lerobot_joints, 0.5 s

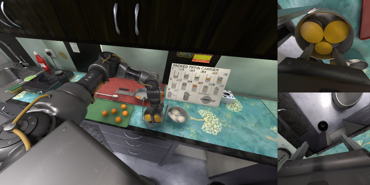R joints -4 132 -6 119 -58 31 128, 355 -524 327, 0 0 -100, 0 100 0, 110. L joints 87 28 -109 97 -57 5 53, 503 142 52, -8 -27 -96, 96 -27 0, 64. Torso joints 797. Base. Head 33 44. Camera 119 44 657, 61 39 -69, 54 -84 0
{"right_j1.pos": -4.4, "right_j2.pos": 132.5, "right_j3.pos": -5.7, "right_j4.pos": 119.3, "right_j5.pos": -57.6, "right_j6.pos": 31.0, "right_j7.pos": 128.0, "right_grip.pos": 100, "left_j1.pos": 86.5, "left_j2.pos": 27.6, "left_j3.pos": -109.2, "left_j4.pos": 96.6, "left_j5.pos": -56.9, "left_j6.pos": 4.6, "left_j7.pos": 52.7, "left_grip.pos": 58, "t1.pos": 796.7, "forward.pos": 0.0, "left.pos": 0.0, "turn_left.pos": 0.0, "pan.pos": 32.7, "tilt.pos": 44.0}

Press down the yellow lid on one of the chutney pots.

{"right_j1.pos": -4.4, "right_j2.pos": 132.5, "right_j3.pos": -5.7, "right_j4.pos": 119.3, "right_j5.pos": -57.6, "right_j6.pos": 31.0, "right_j7.pos": 128.0, "right_grip.pos": 100, "left_j1.pos": 86.6, "left_j2.pos": 27.8, "left_j3.pos": -109.1, "left_j4.pos": 96.8, "left_j5.pos": -57.0, "left_j6.pos": 4.6, "left_j7.pos": 52.7, "left_grip.pos": 42, "t1.pos": 796.7, "forward.pos": 0.0, "left.pos": 0.0, "turn_left.pos": 0.0, "pan.pos": 32.7, "tilt.pos": 44.0}
